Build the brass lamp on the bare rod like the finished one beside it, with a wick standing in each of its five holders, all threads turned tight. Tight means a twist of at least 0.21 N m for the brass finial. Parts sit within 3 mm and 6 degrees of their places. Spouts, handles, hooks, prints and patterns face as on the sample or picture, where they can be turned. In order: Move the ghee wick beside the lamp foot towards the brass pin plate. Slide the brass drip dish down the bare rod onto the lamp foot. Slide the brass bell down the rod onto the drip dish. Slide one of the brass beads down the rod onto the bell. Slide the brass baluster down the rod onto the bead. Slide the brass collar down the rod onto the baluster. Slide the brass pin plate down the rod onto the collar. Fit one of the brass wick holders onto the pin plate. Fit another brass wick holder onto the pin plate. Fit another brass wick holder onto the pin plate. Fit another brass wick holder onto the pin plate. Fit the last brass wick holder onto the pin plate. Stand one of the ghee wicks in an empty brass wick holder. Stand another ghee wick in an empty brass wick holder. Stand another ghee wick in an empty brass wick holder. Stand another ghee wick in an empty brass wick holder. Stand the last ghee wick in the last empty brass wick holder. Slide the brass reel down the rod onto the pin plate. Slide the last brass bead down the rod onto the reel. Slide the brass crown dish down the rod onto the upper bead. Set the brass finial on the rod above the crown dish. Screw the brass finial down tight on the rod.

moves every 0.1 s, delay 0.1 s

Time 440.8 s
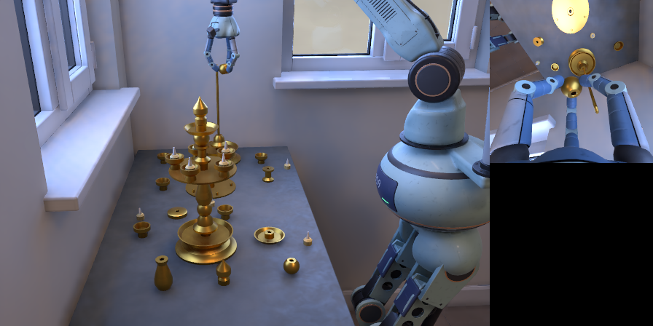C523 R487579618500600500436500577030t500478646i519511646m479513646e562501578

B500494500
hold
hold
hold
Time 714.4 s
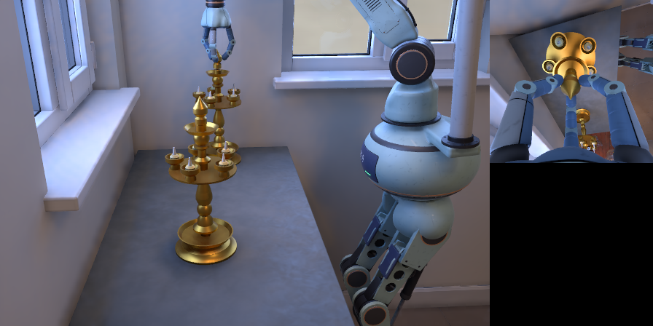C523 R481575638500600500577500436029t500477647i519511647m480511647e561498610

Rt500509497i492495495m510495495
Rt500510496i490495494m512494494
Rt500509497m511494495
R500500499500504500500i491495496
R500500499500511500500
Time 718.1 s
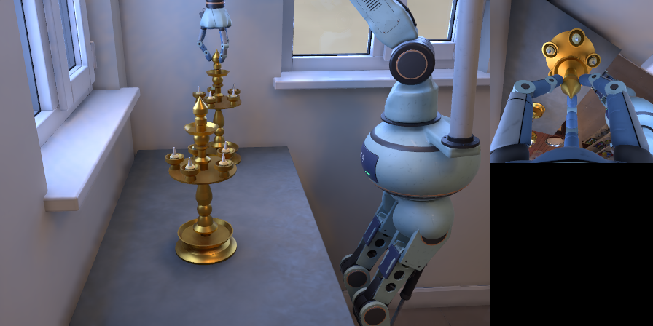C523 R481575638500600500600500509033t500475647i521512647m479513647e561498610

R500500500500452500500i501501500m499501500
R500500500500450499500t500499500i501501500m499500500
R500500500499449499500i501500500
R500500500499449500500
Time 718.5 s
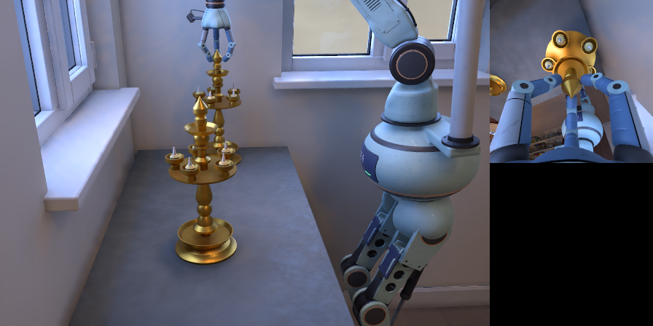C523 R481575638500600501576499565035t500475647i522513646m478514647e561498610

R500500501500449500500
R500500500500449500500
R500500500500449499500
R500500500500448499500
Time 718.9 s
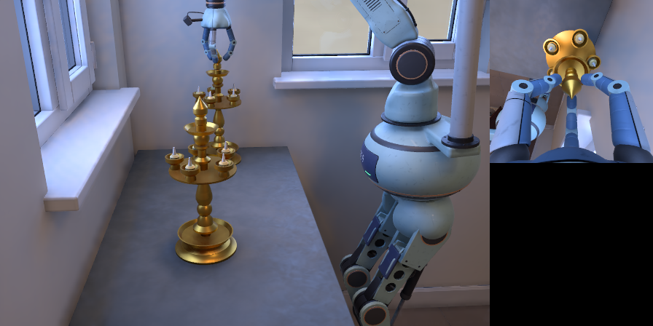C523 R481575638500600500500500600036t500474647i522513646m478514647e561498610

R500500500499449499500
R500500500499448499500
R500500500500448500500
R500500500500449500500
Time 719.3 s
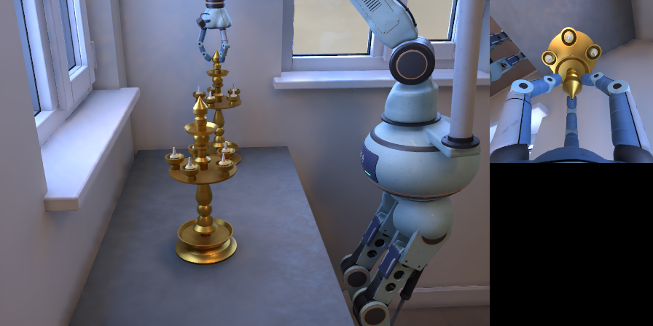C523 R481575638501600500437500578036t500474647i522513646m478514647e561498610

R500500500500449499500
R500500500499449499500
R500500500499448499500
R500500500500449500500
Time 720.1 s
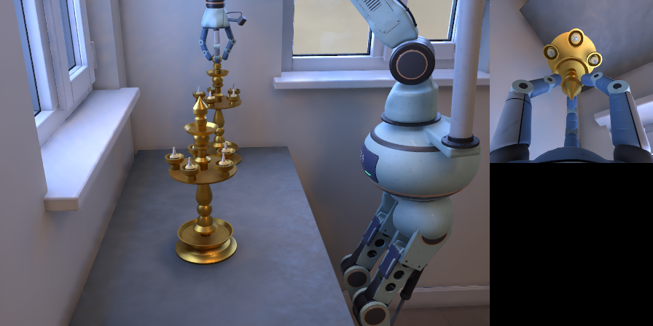C523 R481575638500600500427500432036t500474647i522513646m478514647e561498610

R500500500500449499500
R500500500499449500500
R500500500499448500500
R500500500500449500500
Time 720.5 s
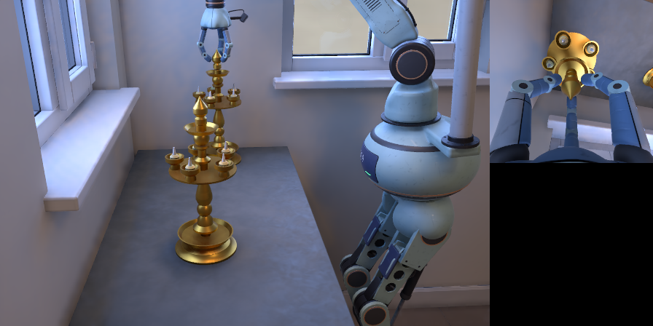C523 R481575638500600500486500401036t500474647i522513646m478514647e561498610

R500500500500450500500
R500500500500450499500
R500500500500456499500t500505500i496498500m505497500
R500500500500469500500
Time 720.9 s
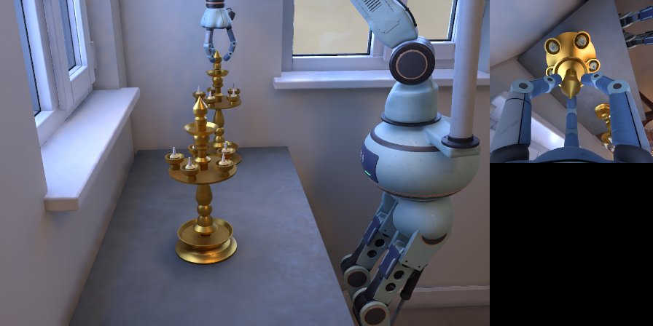C523 R481575638501600500565500424036t500474647i522513646m478514647e561498610

R500500500500483500500t500505500i496498500m505497500
R500500500500493500500t500499499i496498500m501499499
Rt500499499i496497500m501499499
Rt500505499i497498499m506497498
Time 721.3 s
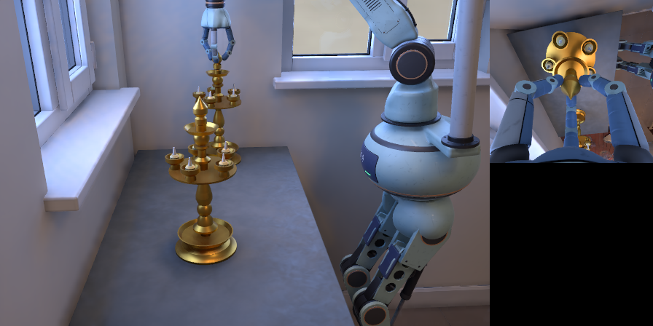C523 R480575638500600500581500441029t500476647i518511647m480511647e561498610

Rt500510498i492495496m511494496
R500500500500505500500t500510497i491494495m512493495
R500500500500512500500
R500500500500524500500i491495495
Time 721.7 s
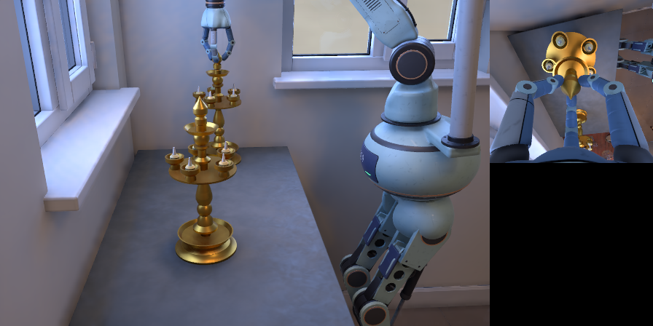C523 R480575638500600500575500434026t500478647i518510647m482511647e561498610

R500500500500538500500i490495495
R500500500500548501500
R501500500500550501500
R501500500500552500500t500509496i489494495m511491494
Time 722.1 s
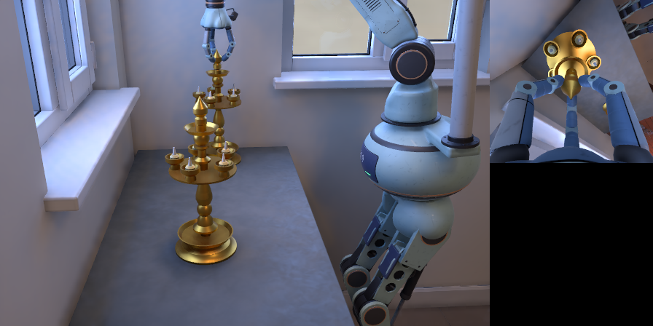C523 R480575638500600500520500402026t500478647i518510646m482511647e561498610

R500500500500552500500t500511495i488494494m513491493
R500500500500552500500t500512495i486493493m514490492
R501500500500550500500
R501500500500551500500
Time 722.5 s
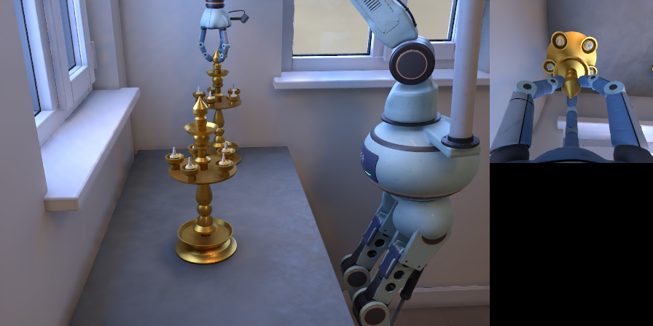C523 R480575638500600500445500416026t500479646i518511646m482511647e561498610

R501500500501551500500
R501500500501551500500
R501500500500552501500
R501500500500552501500
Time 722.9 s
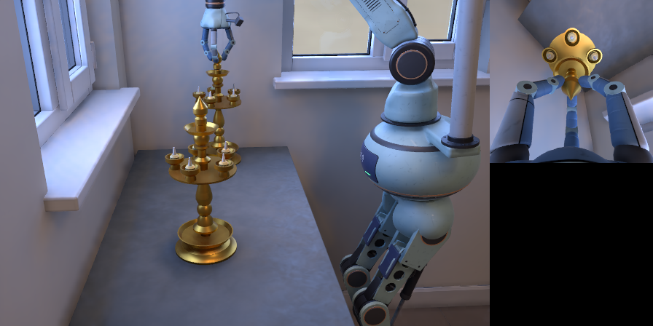C523 R480575638500600500402500479026t500479646i517511646m482512647e561498610

R501500500500551500500
R501500500500551500500i488493494
R501500500500550500500
R501500500500551501500
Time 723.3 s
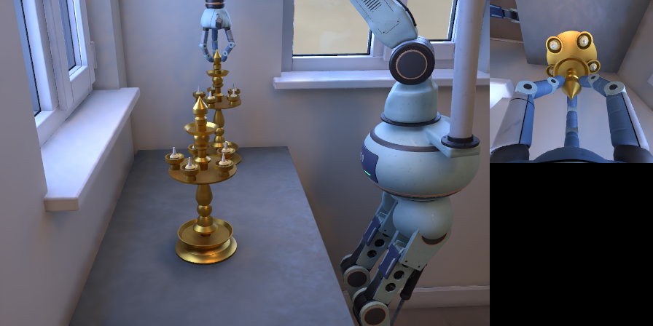C523 R480575638500600500415500553026t500480646i518511646m482512647e561498610

R501500500500551501500
R501500500500551500500i486493493
R501500500500552500500
R501500500501551500500
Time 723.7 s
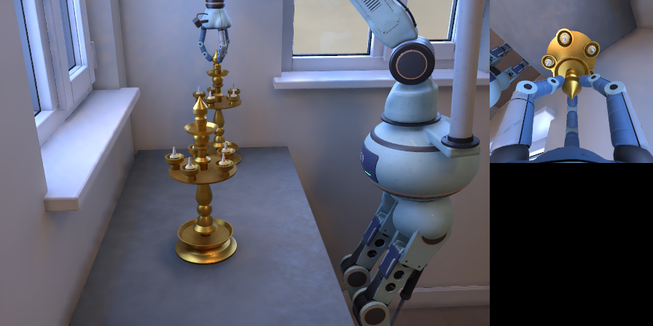C523 R480575638500600500476500597026t500480646i518511646m483512647e561498610

R501500500501551500500
R501500500500551500500i486494494
R501500500500552501500
R501500500501552500500
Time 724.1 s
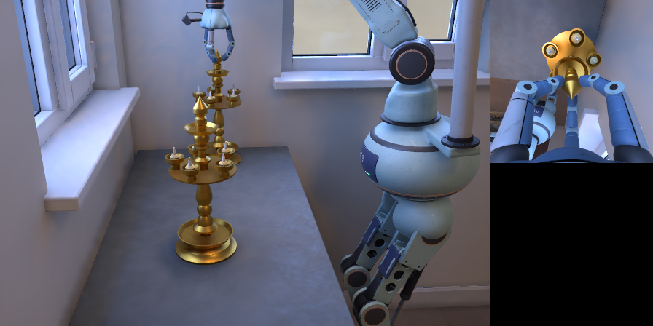C523 R480575638500600500542500591026t500479646i518511646m483512646e561498610

R501500500501551500500
R501500500500551500500
R501500500500552501500
R501500500500544500500t500506498i492497497m507494497
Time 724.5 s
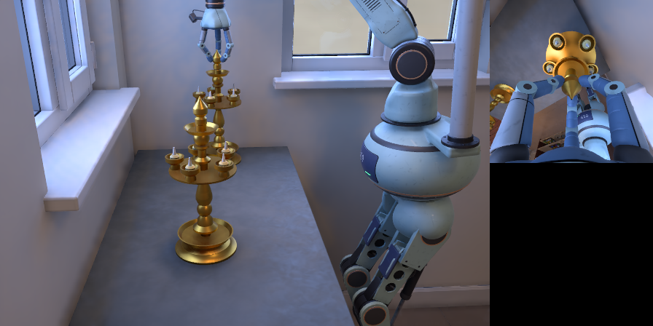C523 R480575638500600500596500527026t500479646i518511646m483512646e561498610

R501500500500531500500t500501500i500500501m501500500
Rt500498500i502501500m498501500
R501500499500496500500t500496500i503502500m497502500
R500500500500477499500t500497499i503502499m497502499
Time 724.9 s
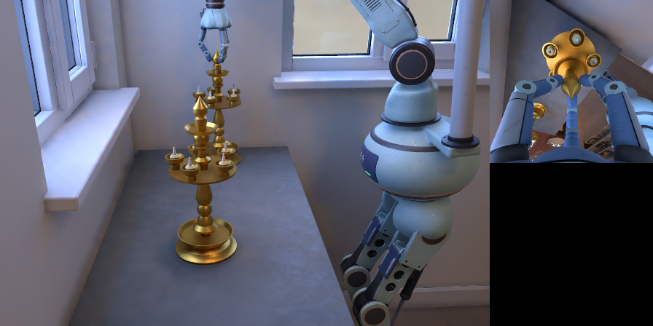C523 R481575638500600500600500503031t500476647i520512647m481513647e561498610

R500500500500461499500
R500500500500452500500i501501500m498501500
R500500500500450500500m498500500
R500500500500449500500t500499500i501500500
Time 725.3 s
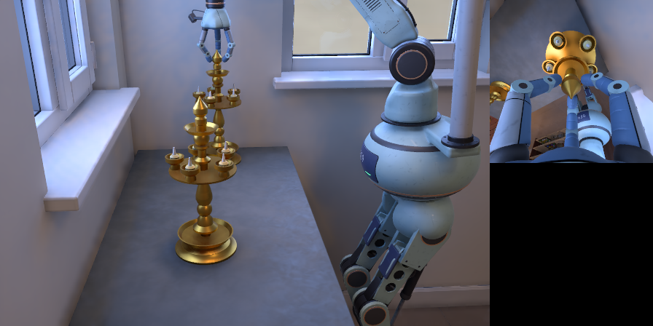C523 R481575638500600500577500564036t500474646i522513646m478514646e561498610

R499500500500448500500m499499500
R500500500500449499500
R500500500500449499500
R500500500499449499500
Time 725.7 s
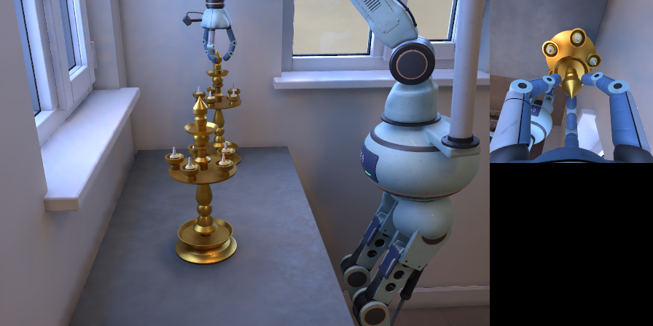C523 R481575638500600501519499598037t500473646i523513646m477513646e561498610

R500500500499449499500
R500500500500450500500
R500500500500449500500
R500500500499449499500
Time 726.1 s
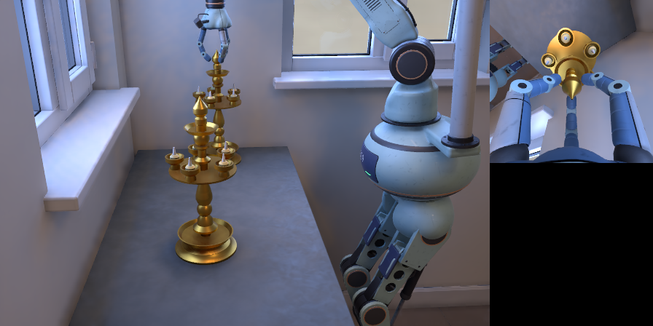C523 R480575638500600500438500578037t500473646i523513646m477513646e561498610

R500500500499449499500
R500500500500449500500
R500500500500448500500
R500500500500449499500
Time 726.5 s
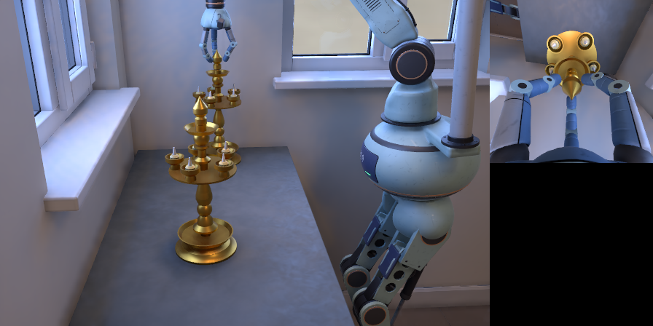C523 R480575638500600500402500521037t500473646i523513646m477513646e561498610

R500500500500449499500
R500500500500448500500
R500500500499449500500
R500500500500450499500
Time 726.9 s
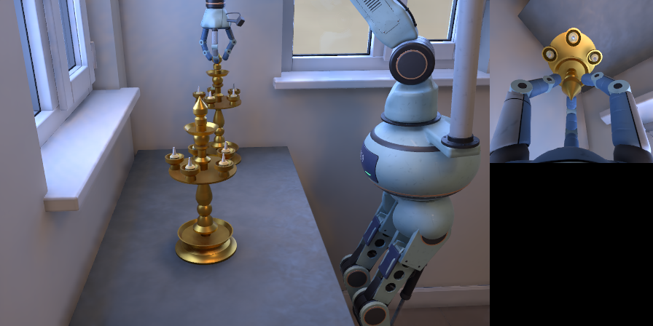C523 R480575638500600500415500447037t500473646i523513646m477513646e561498610

R500500500500449499500
R500500500500448499500
R500500500500449500500
R500500500500448500500
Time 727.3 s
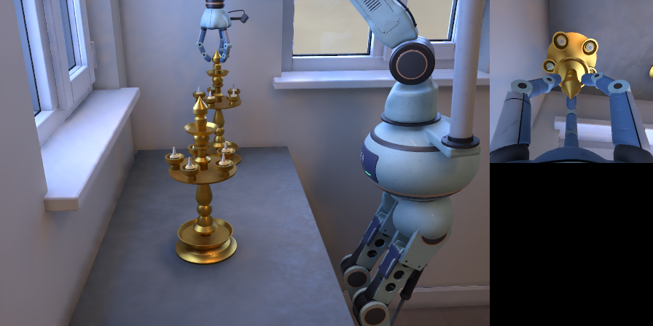C523 R480575638500600500485500401037t500473646i523513646m477513646e561498610

R500500500500448499500
R500500500500450499500
R500500500499449500500
R500500500499456500500t500504500i496498500m504498500
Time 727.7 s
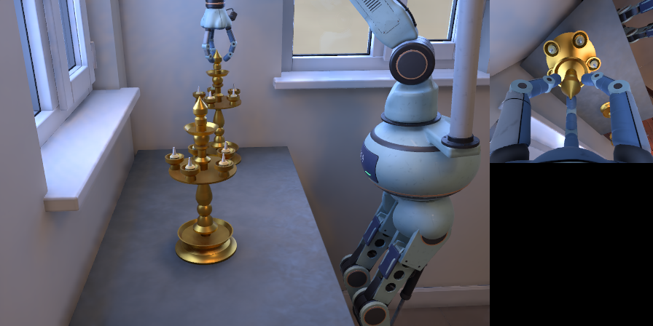C523 R480575638500600500559500419037t500473646i523513646m477513646e561498610

R500500500500470500500
R500500500500483500500t500504500m504498500
R500500500500493500500t500504500i496498500m504498500
Rt500499500i496498500m501499500
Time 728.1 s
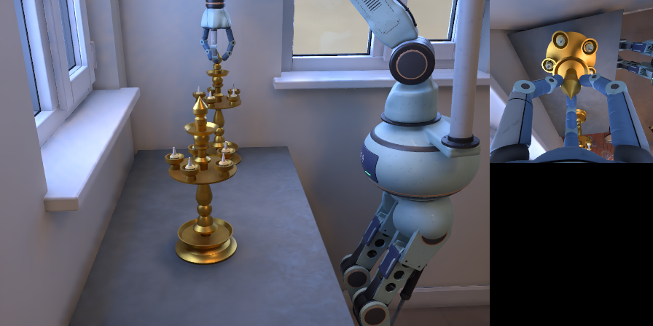C523 R480575638500600500581500441029t500477647i519511646m481511647e561498610

Rt500501500i500499500
Rt500505498i495497497m506496497
R500500500500504500500t500509496i491495495m511494495
R500500500500512500500t500508497
R500500500500524500500m509494496
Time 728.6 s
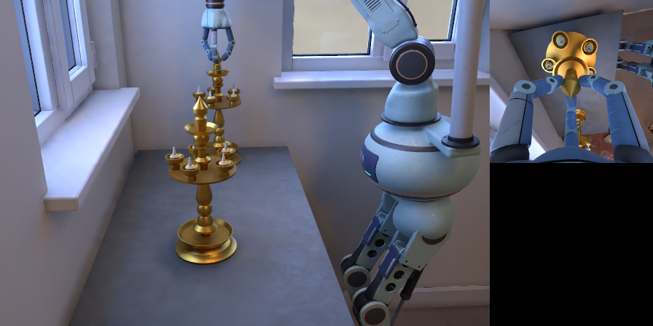C523 R480575638500600500579500439027t500478646i518510646m482511646e561498610

R500500500500539500500
R500500500500548500500
R500500500501551500500t500508497i491495496m509493496
R500500500501551500500t500509497i490494496m511493495
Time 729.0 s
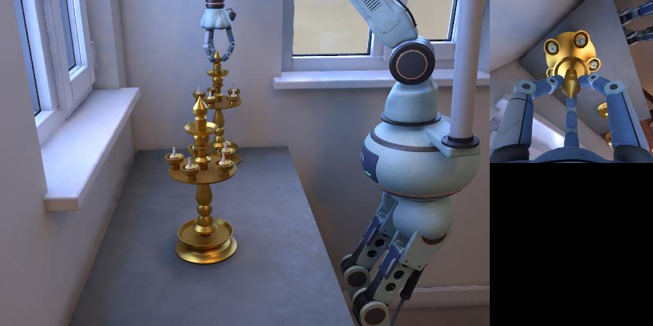C523 R480575638500600500537500407026t500478646i518510646m482511646e561498610

R500500500500552501500t500510496i488494495m512492494
R501500500500551501500i487493494m513491494
R501500500500551500500
R500500500500551500500t500510496i488493494m513491493
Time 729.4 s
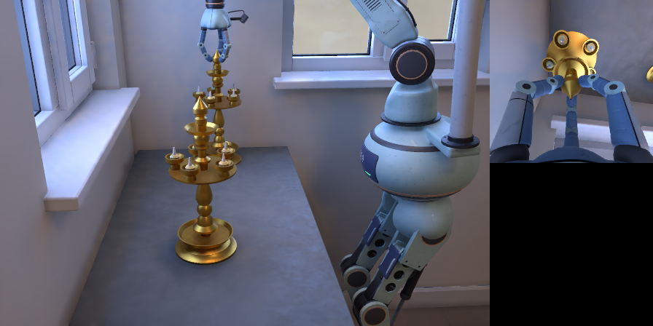C523 R480575638500600500454500411026t500478646i517510646m482511646e561498610

R501500500500552500500
R501500500500551500500
R501500500500552500500
R501500500501551500500
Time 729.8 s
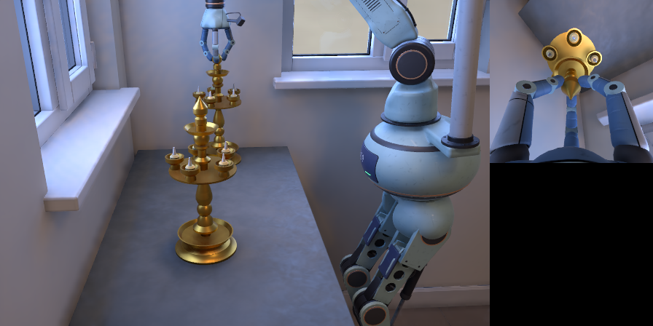C523 R480576638500600500405500469026t500479646i517511646m482511646e561498610

R501500500501551501500
R501500500500551501500
R501500500500552500500
R501500500500551500500
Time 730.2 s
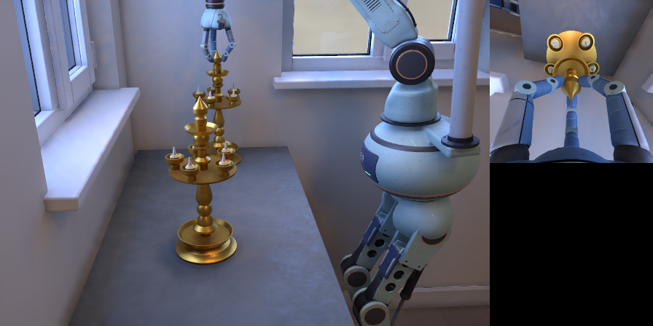C523 R480576638500600500406500535026t500479646i518511646m482511646e561498610

R501500500500551500500
R501500500500551501500
R501500499501552501500
R501500499501551500500
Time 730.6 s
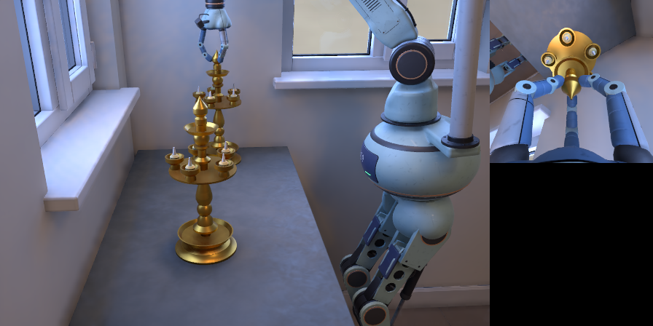C523 R480576638500600500466500594026t500479646i518510646m482511646e561498610

R501500500500552500500m511489494
R501500500500551500500
R501500499500551500500
R500500499500551500500
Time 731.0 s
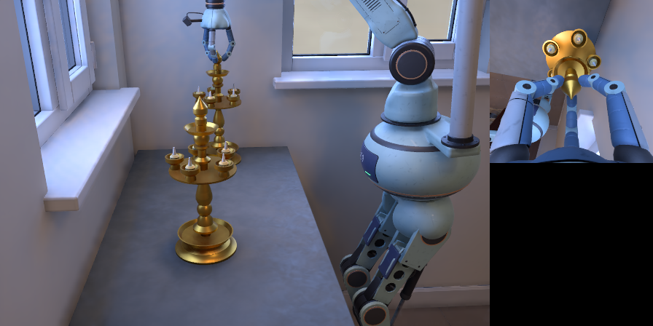C523 R480576638500600500533500594026t500479646i518510646m482511646e561498610

R500500499501552501500
R501500499501551501500
R501500499500552500500
R500500500500544500500t500505498i493497497m506495497
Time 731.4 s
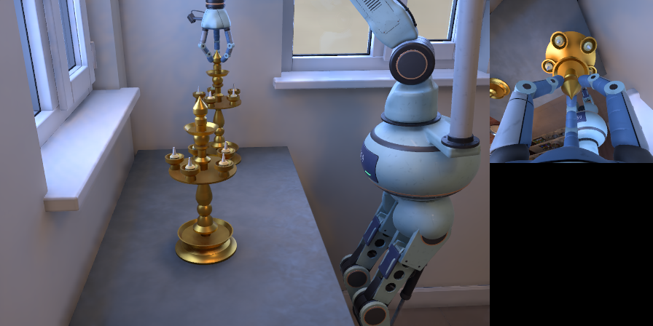C523 R480576638500600500589500545026t500478646i518510646m483511646e561498610

R500500500500532500500t500501500i500501500m500501500
R500500499500513500500t500498500i502501500m498501500
R500500500500495500500t500497500i503502500m497502500
R500500500500477500500m497501500
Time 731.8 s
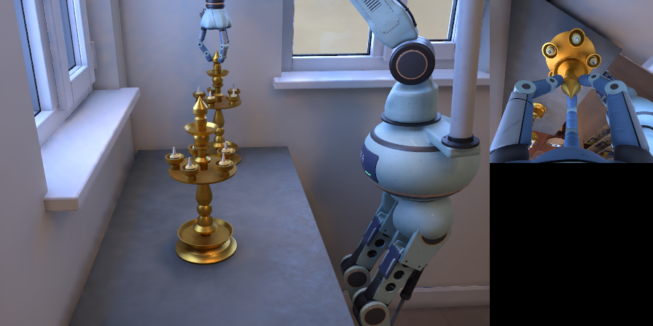C523 R480576638500600500600500499029t500477647i520511646m481512647e561498610

R500500500500461500500m497501500
R500500500500452499500t500499500i501501500
R500500500500450499500
R500500500500448500500m499500500
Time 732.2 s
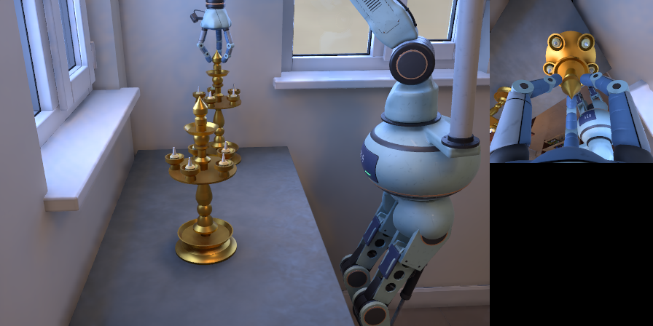C523 R480576638500600500587500548035t500474647i522512646m478513646e561498610

R500500500499449500500i501501500
R500500500499449499500
R500500500500449499500
R500500500500449500500
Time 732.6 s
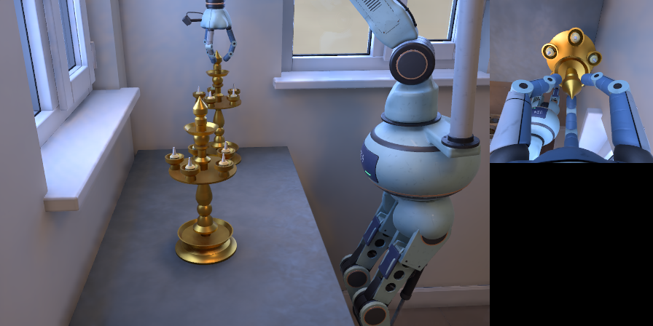C523 R480576638500600500529500596036t500474647i523513646m477513647e561498610

R500500500500449500500
R500500500500449500500
R500500500499449499500
R500500500499449499500
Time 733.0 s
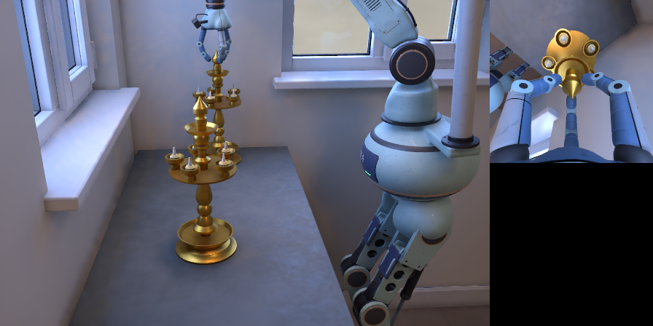C523 R480576638500600500453500588036t500474647i523513646m477513647e561498610

R500500500500449499500
R500500500500449500500
R500500500500448500500
R500500501500449499500
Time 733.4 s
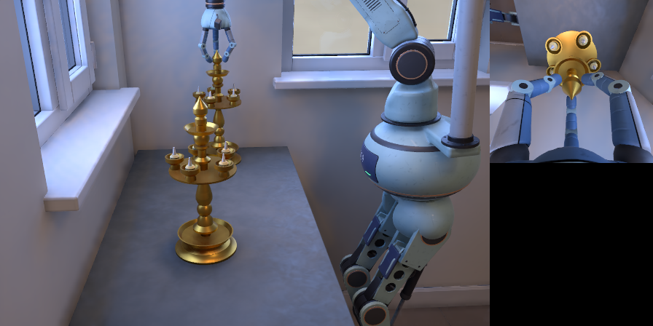C523 R480576638500600500405500530036t500474647i523513646m477513647e561498610

R500500500500449499500
R500500500499449499500
R500500500499449500500
R500500500500449500500
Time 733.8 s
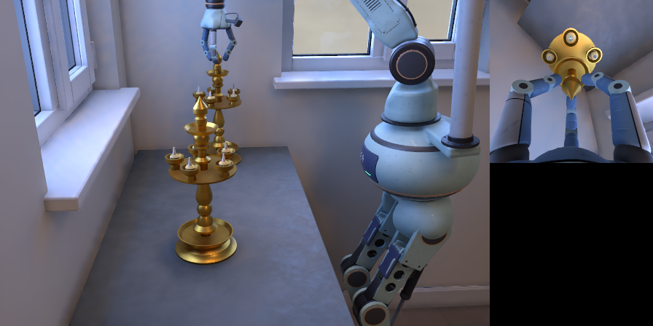C523 R480576638500600500415500447036t500474647i523513646m477513647e561498610

R500500500500449500500
R500500500500450499500
R500500500500450499500
R500500500500449500500
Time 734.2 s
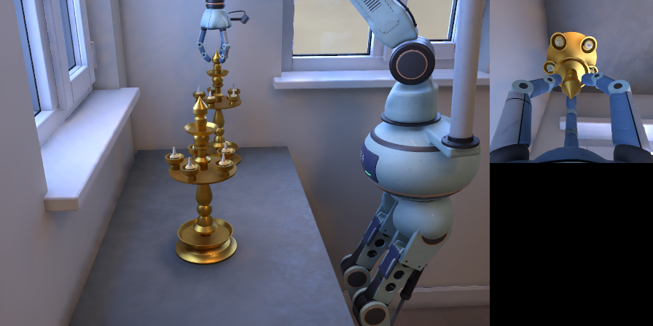C523 R480576638500600500467500406036t500474647i523513646m477513647e561498610

R500500500500449500500
R500500500500448499500
R500500500500449499500
R500500500499457500500t500505500i496498500m504498500
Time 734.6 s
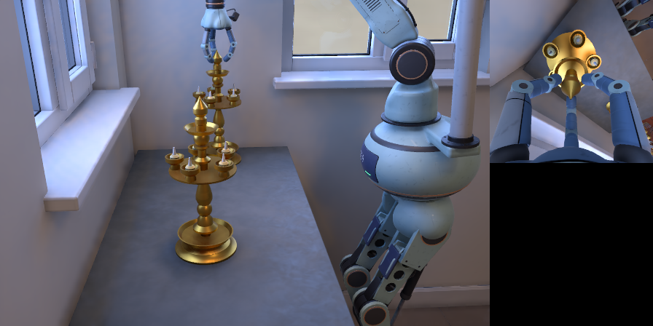C523 R480576638501600500551500414036t500474647i523513646m477513647e561498610

R500500500499469500500
R500500500500482500500t500505500i496498500m504498500
Rt500500499i496498500m504497500
Rt500499500m500500499
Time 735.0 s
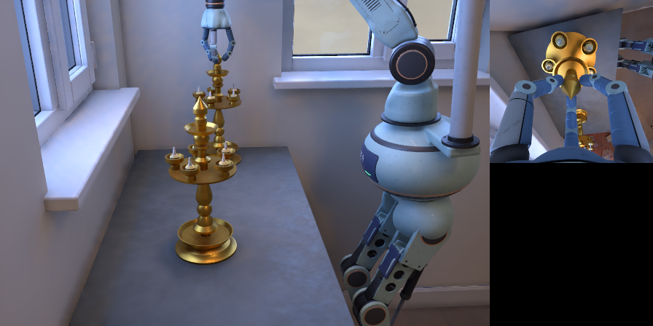C523 R480576638500600500581500441029t500478647i519511646m480511647e561498610

Rt500504499i498499499m503499499
Rt500509497i493496496m508496496
R500500500500504500500t500510496i491495495m511494495
R500500500500511500500
